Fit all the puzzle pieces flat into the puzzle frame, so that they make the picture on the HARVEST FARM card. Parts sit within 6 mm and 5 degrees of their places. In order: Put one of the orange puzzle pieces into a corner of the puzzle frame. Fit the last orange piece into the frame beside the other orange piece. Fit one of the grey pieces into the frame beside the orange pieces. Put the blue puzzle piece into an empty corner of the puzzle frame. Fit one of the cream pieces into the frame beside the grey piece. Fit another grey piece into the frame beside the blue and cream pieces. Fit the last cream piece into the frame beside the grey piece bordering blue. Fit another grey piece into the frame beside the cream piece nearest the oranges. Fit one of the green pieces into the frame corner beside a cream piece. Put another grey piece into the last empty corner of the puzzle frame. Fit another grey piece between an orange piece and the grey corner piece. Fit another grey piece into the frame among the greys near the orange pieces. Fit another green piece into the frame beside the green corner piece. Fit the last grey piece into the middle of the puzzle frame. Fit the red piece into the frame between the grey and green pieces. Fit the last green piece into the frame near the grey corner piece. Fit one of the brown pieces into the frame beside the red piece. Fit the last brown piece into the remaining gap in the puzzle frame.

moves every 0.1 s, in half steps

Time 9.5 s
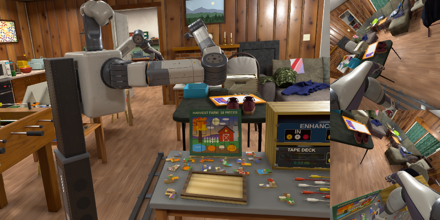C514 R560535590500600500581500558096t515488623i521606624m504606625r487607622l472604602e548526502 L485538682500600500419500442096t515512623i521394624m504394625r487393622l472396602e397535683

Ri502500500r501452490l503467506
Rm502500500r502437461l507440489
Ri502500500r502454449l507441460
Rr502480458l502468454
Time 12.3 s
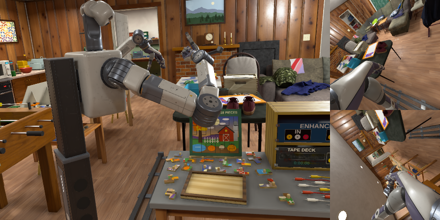C514 R532499605470422555495559580096t515488623i524605624m506606625r490540566l479539560e538562487 L485538682500600500419500442096t515512623i521394624m504394625r487393622l472396602e397535683

R586492472523500627500
R595516467525498627500
R598540465527498629500
R594564463528500627500e473538486
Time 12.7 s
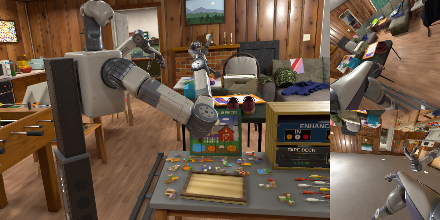C514 R554501598547422541455519588096t515488623i524605624m506606625r490540566l479539560e532570484 L485538682500600500419500442096t515512623i521394624m504394625r487393622l472396602e397535683

R587588461530502626500e473532483
R578606459532506622500e470532483
R563622457533510621500e470532486
R545634454534514615500e470528483
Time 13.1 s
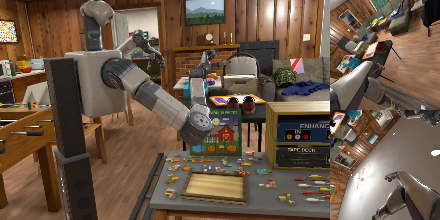C514 R573525589595482527468460586096t515488623i524605624m506606625r490540566l479539560e526577481 L485538682500600500419500442096t515512623i521394624m504394625r487393622l472396602e397535683

R526640453531518609500e470526483
R510644450530522605500e470524483
R493640451530528598500e473522483
R479634450524532592500e474520485
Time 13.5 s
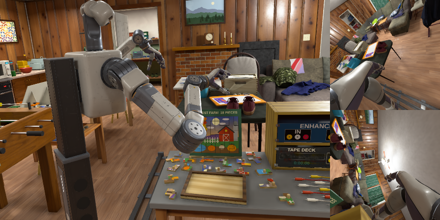C514 R575557578586549516522436574096t515488623i524605624m506606625r490540566l479539560e520582477 L485538682500600500419500442096t515512623i521394624m504394625r487393622l472396602e397535683

R466626447521534584500e474518488
R458614447516536575500e476518486
R452602449512536568500e477514488
R448588450509536560500e478512490
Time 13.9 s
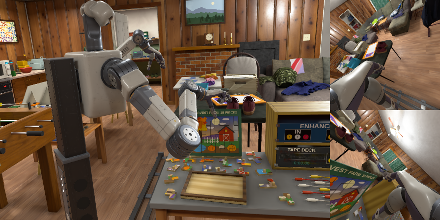C514 R565583567550586509570454554096t515488623i524605624m506606625r490540566l479539560e514585473 L485538682500600500419500442096t515512623i521394624m504394625r487393622l472396602e397535683

R446578451505536553500e481510490
R447566456502532546500e484508490
R451556460501530541500e485508492
R456544463498526535500e486506493
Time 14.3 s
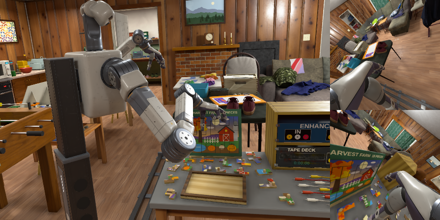C514 R553599557519598504592481533096t515488623i524605624m506606625r490540566l479539560e510587471 L485538682500600500419500442096t515512623i521394624m504394625r487393622l472396602e397535683

R462536467497522528500e488506495
R467526473497518521500e491504495
R475520479497514515500e495504497
R484512487498510510500e497502500
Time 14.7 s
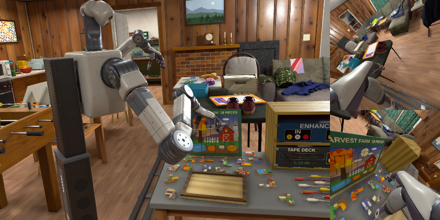C514 R545605551503600501598497520096t515488623i524605624m506606625r490540566l479539560e508588469 L485538682500600500419500442096t515512623i521394624m504394625r487393622l472396602e397535683

R492508494498506507500
hold
R500500500
hold
hold
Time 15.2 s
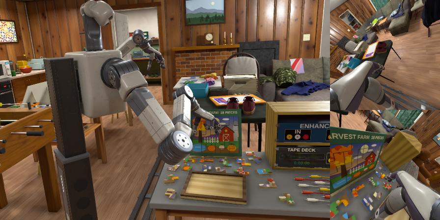C514 R544606550500600500598500517096t515488623i524605624m506606625r490540566l479539560e508588469 L485538682500600500419500442096t515512623i521394624m504394625r487393622l472396602e397535683

R501506507500498500500t500508501i500489501m500492500
R500516518500494500500t500512501i500485501m500488500
R496538542500488500500t500512501i500486500m500488500
R494560565500484500500t500512500i500489500m500488500
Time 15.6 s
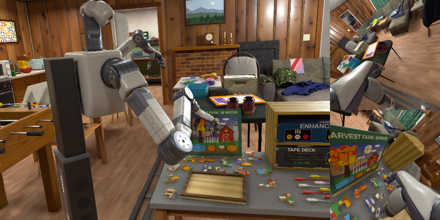C514 R544609555500600500598501522080t515499624i524591625m506596625r490540566l479539560e508590472 L485538682500600500419500442096t515512623i521394624m504394625r487393622l472396602e397535683

R493578579502482499500t500513500i500488500m500488500
R492584575502482499500t500513500i500487500m500488500
R495584554500486500500t500512500i500488500m500488500
R497576528500492500500t500511500i500488500m500488500
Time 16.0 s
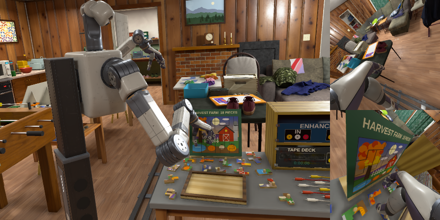C514 R543626569499600500594501533051t515513624i524577625m506581625r490540566l479539560e505596480 L485538682500600500419500442096t515512623i521394624m504394625r487393622l472396602e397535683

R499562511t500510500i500488500m500488500e487506497
R500546503t500509500i500490500m500488500
R502532499502500499500t500509500m500489500
R499522498t500509500i500497500m500495500
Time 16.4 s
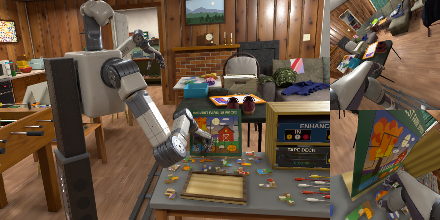C514 R543637570500600500594500534026t515524624i524564626m506567626r490540566l479539560e502597480 L485538682500600500419500442096t515512623i521394624m504394625r487393622l472396602e397535683

R500514500t500504500m500497500
R500508500
Rt500503499i500497499m500496499r500501499l500500499
Rt500500499i500499500m500499500r500501500l501500500
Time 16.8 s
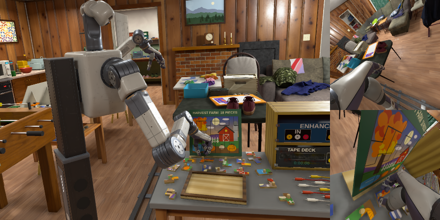C514 R542639570500600500594500535019t515529624i524563625m506563625r490540566l479539560e502597480 L485538682500600500419500442096t515512623i521394624m504394625r487393622l472396602e397535683

Rt500504499i499498499m500498499r500500499l500500499
Rt500500501i500502500m500501500r500500501l500500501
Rt500500501i500501500
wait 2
R501506502
R501514502
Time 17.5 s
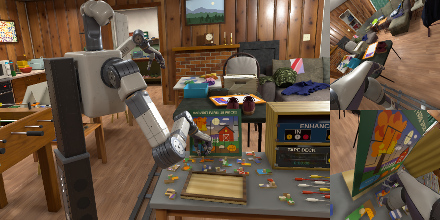C514 R543639570500600500594500534018t515530625i524563625m506563625r490540567l478539560e502597480 L485538682500600500419500442096t515512623i521394624m504394625r487393622l472396602e397535683

R501520502
R500522500t500506500i500496500m500496500
R500518500
R500512500i500496500m500496500
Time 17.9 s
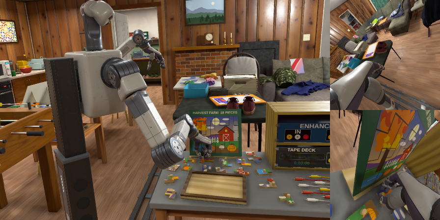C514 R543643570500600500594500534011t515534625i524560625m506560625r490540567l478539560e500598480 L485538682500600500419500442096t515512623i521394624m504394625r487393622l472396602e397535683

R500506500t500505500i500495500m500496500
Rt500505500m500496500
Rt500505500i500495500m500496500
Rt500502499i500499500m500499500r500500499
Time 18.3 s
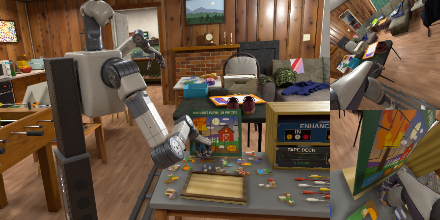C514 R543644571500600500594500534004t515538625i524556626m506557626r490540567l478539560e500598480 L485538682500600500419500442096t515512623i521394624m504394625r487393622l472396602e397535683

R500498500t501507497i499497498m500498498r500500498l500500498
R500494500t501508497m500497498r500500497l501500497
R500486500t501509497i499496498m500496498r500500497
R499470498i499495499r500500497l501501497
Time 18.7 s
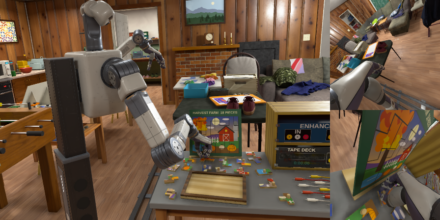C514 R543642570500600500594500535003t515539624i524557625m506557625r490540564l479539557e500598480 L485538682500600500419500442096t515512623i521394624m504394625r487393622l472396602e397535683

R498456494t500507498r500500497
R494454477499496498500r500500497l500500498
R487462456499494498500r500500497l500500498
R476478431500492500500e499462420
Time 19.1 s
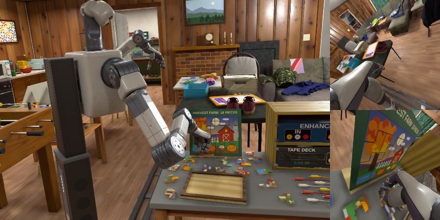C514 R541633564501600500593499537003t515538624i524556625m506556625r490540560l479540555e502595475 L485538682500600500419500442096t515512623i521394624m504394625r487393622l472396602e397535683

R471490412500492500500t501508498r500501498l500501498e492448400
R468498402502490499500e486432389
R466500400502490499500e485416388
R466500400500490500500r499501499l500501499
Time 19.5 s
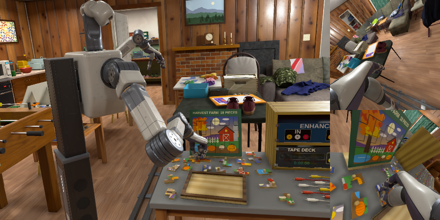C514 R534633544502600501590498543003t515539625i524556626m506556625r490541559l479541553e499581452 L485538682500600500419500442096t515512623i521394624m504394625r487393622l472396602e397535683

R469500406500492500500
R472502419500492500500
R478504440500492500500
R488508463
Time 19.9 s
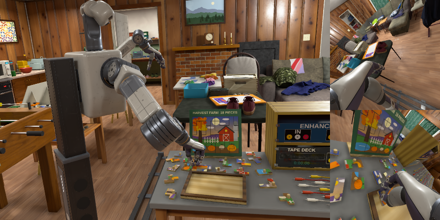C514 R528633529502600501587498549003t515539625i524556626m506556625r490542558l478542552e498561437 L485538682500600500419500442096t515512623i521394624m504394625r487393622l472396602e397535683

R494514484
R499520496
R499522498
R500518500
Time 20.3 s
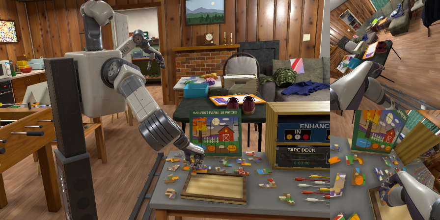C514 R528637528502600501587498549003t515539625i524556626m506556625r490542558l478542552e497560436 L485538682500600500419500442096t515512623i521394624m504394625r487393622l472396602e397535683

R500510500
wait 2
R500500500
R500502500501500502500
R500506500
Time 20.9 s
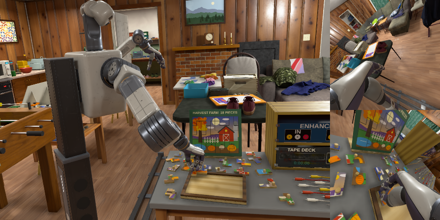C514 R528638528501600501587498549003t515539625i524556626m506556625r490542558l478542552e496561437 L485538682500600500419500442096t515512623i521394624m504394625r487393622l472396602e397535683

R502508499501500502500
R500508500
R500510500
R497510503
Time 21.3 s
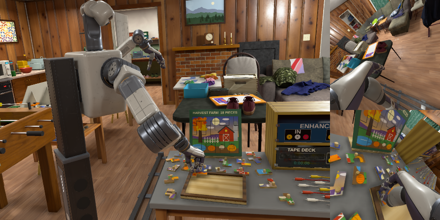C514 R528640527501600502587499549003t515539625i524556626m506556625r490542558l478542552e496562437 L485538682500600500419500442096t515512623i521394624m504394625r487393622l472396602e397535683

R497506505
R497504505
R500504503
hold
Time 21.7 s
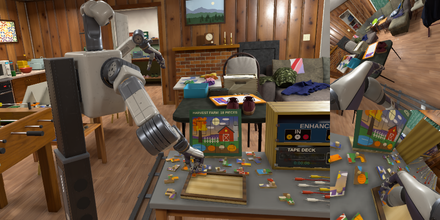C514 R527641528501600502587498549003t515539625i524556626m506556625r490542558l478542552e495564437 L485538682500600500419500442096t515512623i521394624m504394625r487393622l472396602e397535683

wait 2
R498502501t501504499i499498499m500498499
Rt499500500i500499500m500499500
R500502500t500498500i500502500m500502500
Rt500496500i500504500m500504500
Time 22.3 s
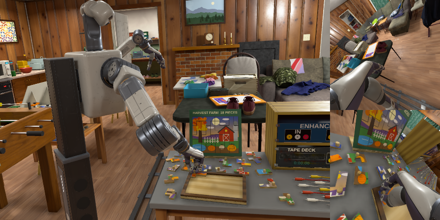C514 R527641529501600502587498549004t515538625i524557626m506557625r490542558l478542552e495565438 L485538682500600500419500442096t515512623i521394624m504394625r487393622l472396602e397535683

R499496498t500493500i500506500m500506500r500500502l500499501
R499490498t500493500i500505500m500506500r500499504l500498504
R498478504500496500500t500496500i500502500m500502500l500499503
R495470512500492500500t500498500i500501500m500501500r500500504l501499504
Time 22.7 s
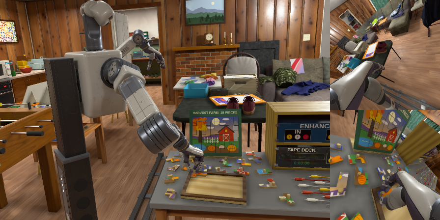C514 R527638529501600502586499550017t515531625i524563626m506563625r490541562l478540556e496563437 L485538682500600500419500442096t515512623i521394624m504394625r487393622l472396602e397535683

R486474530500482500500r500501503l501499503
R476484546500470500500r500500502l501499503
R468494561499464498500r500500502
R464498569499462498500l500500501
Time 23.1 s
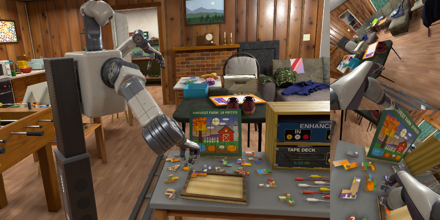C514 R521635539501600501574498567017t515531625i524563626m506563625r490541565l479539559e499565440 L485538682500600500419500442096t515512623i521394624m504394625r487393622l472396602e397535683

R462500573500462500500r500499501l500500501
R462498570498460501500r500499501
R462500570498460501500
R462500570500462500500
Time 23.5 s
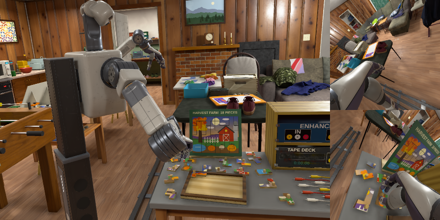C514 R514635554501600500552499585018t515531625i524563626m506563625r490540566l478539559e502575449 L485538682500600500419500442096t515512623i521394624m504394625r487393622l472396602e397535683

R462500570500462500500e526538553
R464498569500462500500e529532557
R470500561501464502500
R474500550500468503500
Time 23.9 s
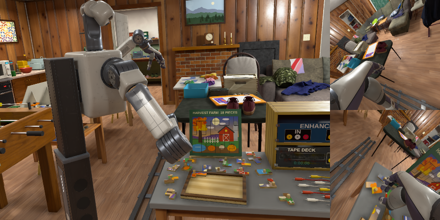C514 R507635568501600500528500596018t515531625i524563626m506563625r490540566l478539559e507583460 L485538682500600500419500442096t515512623i521394624m504394625r487393622l472396602e397535683

R483504533498478501500
R490510516500488500500
R497516505
R500518500
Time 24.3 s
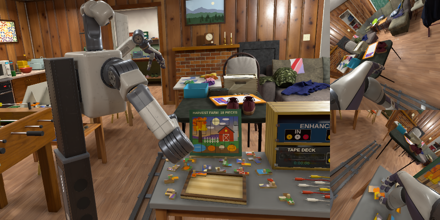C514 R505637571500600500520500598018t515531625i524563626m506563625r490540566l478539560e509585465 L485538682500600500419500442096t515512623i521394624m504394625r487393622l472396602e397535683

R502514499
R500508500
hold
hold
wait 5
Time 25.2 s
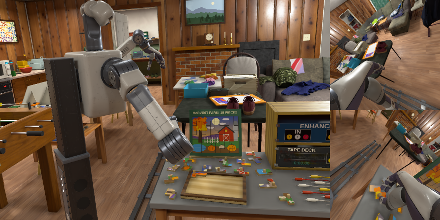C514 R505639571500600500520500598018t515531625i524563626m506563625r490540566l478539559e508585465 L485538682500600500419500442096t515512623i521394624m504394625r487393622l472396602e397535683

R499506498
R499514498
R498520501
R498520501t500506500i500494500m500495500
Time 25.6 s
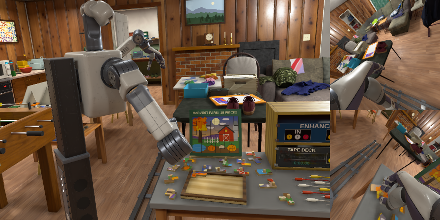C514 R505642571500600500520500598017t515531625i524563626m506563625r490540566l478539560e507586465 L485538682500600500419500442096t515512623i521394624m504394625r487393622l472396602e397535683

R500516500
R500510500t500506500i499493500m500495500
R500504500t500506500i499493500m500495500
R500502500t500506500i500493500m500495500
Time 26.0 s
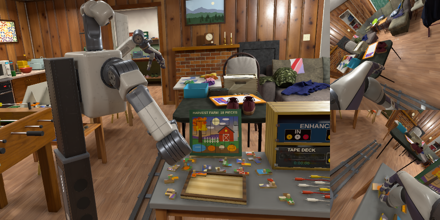C514 R505644571500600500520500598005t515537625i524556627m506557626r490540566l478539560e507586465 L485538682500600500419500442096t515512623i521394624m504394625r487393622l472396602e397535683

Rt500502499i500497499m500499500
Rt501506497i499497498m500498498r500500499l501500499
R500500500t501509496i498496497r500500497l501500497
R500494500t501509497i499499498
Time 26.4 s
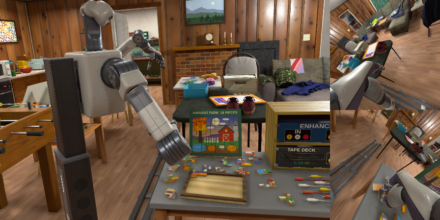C514 R505644571500600500520500598003t514537624i524553626m506557625r490540564l479539558e507586465 L485538682500600500419500442096t515512623i521394624m504394625r487393622l472396602e397535683

R500486500t501507498i500500498r500500497
R502470499i500498499r500500497l500500498
R503454495500496500500t501505499
R510452481500486500500i499496499r500501498l500501498
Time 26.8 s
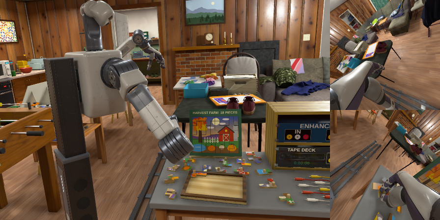C514 R505637570500600500518500598003t515538624i524555626m506558625r490540561l479539555e509584464 L485538682500600500419500442096t515512623i521394624m504394625r487393622l472396602e397535683

R517464467500478500500
R526480450501470502500
R530494436500464503500
R536500428501462502500m500497499r500501499
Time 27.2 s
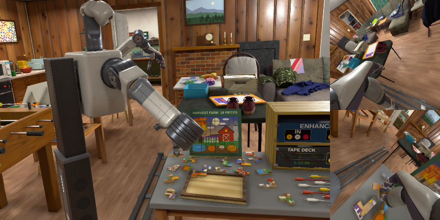C514 R510633559500600500495500600003t515538624i524554626m506558625r490541560l479540554e516569456 L485538682500600500419500442096t515512623i521394624m504394625r487393622l472396602e397535683

R537500425501462502500t501506498m500496499l500501499
R538500427501462502500t501507498r500501498
R538500427501462502500m500496498l500501498
R536500428501462502500i499496498r500501498
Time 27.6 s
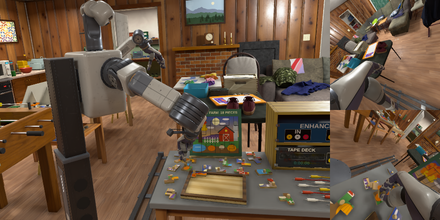C514 R517633545499600501471499596003t515538624i524554626m506557625r490542559l478541553e520551448 L485538682500600500419500442096t515512623i521394624m504394625r487393622l472396602e397535683

R535500429501462502500
R533500428501460502500
R535500426501460502500
R535500429501462502500
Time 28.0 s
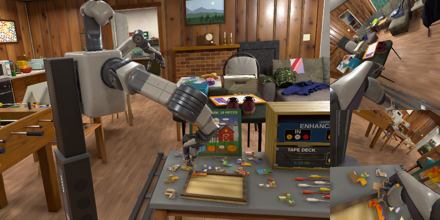C514 R525633528498600502444497583002t515538624i524554625m506557625r490542557l478541552e519544445 L485538682500600500419500442096t515512623i521394624m504394625r487393622l472396602e397535683

R534500432503462500500
R530500439503464500500
R524502451501468502500
R514508470500480500500
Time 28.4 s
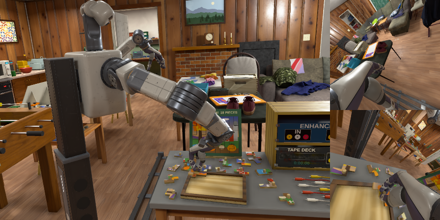C514 R531633516497600503426496567002t515538624i524554625m506557625r490542557l478541552e518542444 L485538682500600500419500442096t515512623i521394624m504394625r487393622l472396602e397535683

R507514486499490498500
R502520496
R500522500
R500518500
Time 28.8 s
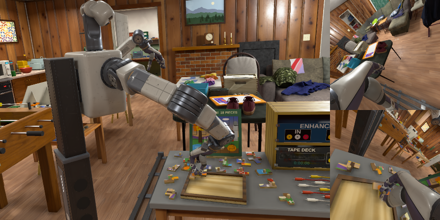C514 R532637515497600502424496565002t515538624i524554625m506557625r490542557l478541552e519544445 L485538682500600500419500442096t515512623i521394624m504394625r487393622l472396602e397535683

R500510500500500500500
R500504500
hold
hold
R499502498502500496500
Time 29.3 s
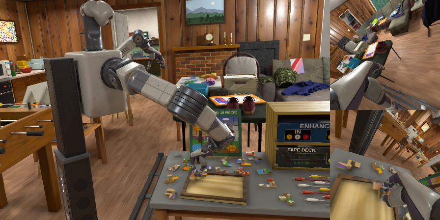C514 R532638515497600502424496565002t515538624i524554625m506557625r490542557l478541552e519545445 L485538682500600500419500442096t515512623i521394624m504394625r487393622l472396602e397535683

R496502498505498493500
R496506498
R500508500
R500510500
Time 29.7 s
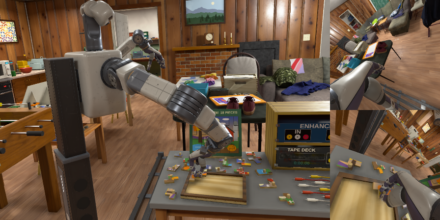C514 R531639515500600505423497564002t515538624i524554625m506557625r490542557l478541552e518544444 L485538682500600500419500442096t515512623i521394624m504394625r487393622l472396602e397535683

R500510500
R497508503
R497506505
R497504505
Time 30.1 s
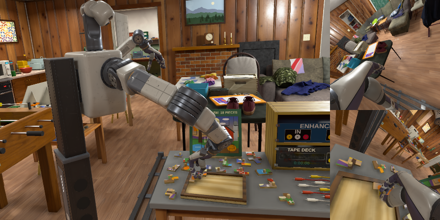C514 R531641516500600505423497564002t515538624i524554625m506557625r490542557l478541552e518546445 L485538682500600500419500442096t515512623i521394624m504394625r487393622l472396602e397535683

R498504504
hold
R500502500
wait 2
Rt501504499i499499500m500498499
R500504500t500501500i500501500m500499500
Rt500498500i500502500m500502500
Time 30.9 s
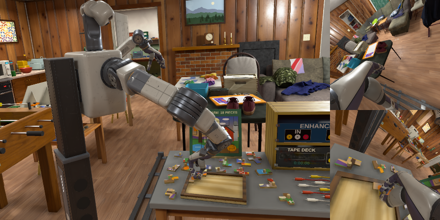C514 R531641516500600505423497564004t515538625i524554625m506557625r490542557l478541552e518546445 L485538682500600500419500442096t515512623i521394624m504394625r487393622l472396602e397535683

Rt500496500i500505500m500504500
R500498500t500496500m500505500
R500492500
R503480503500504500500t500497500i501504500m500501500r500500501l500500501
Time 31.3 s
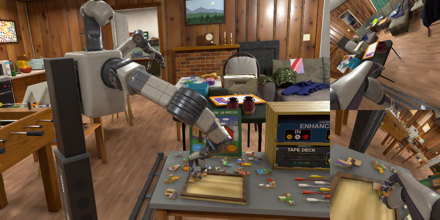C514 R531641516500600505423497564012t515534625i524559625m506562625r490542557l478541552e518546445 L485538682500600500419500442096t515512623i521394624m504394625r487393622l472396602e397535683

R508470506500508500500t500497500i500504500m500501500r500498503
R523472515500516500500r500497504l501497503
R537480526500524500500r500498504l501498504
R555490538498532501500r500498503l500499502
